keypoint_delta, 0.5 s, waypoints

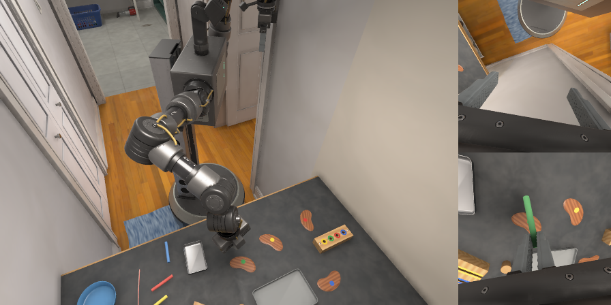R 25 833 368, 21 97 9, 75 -22 62, 9. L 134 459 1045, 0 100 0, 15 0 99, 110. Base. Camera 969, 0 73 68, 100 0 0

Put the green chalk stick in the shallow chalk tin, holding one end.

R405540449437490561439500544 L500500500 B500500500
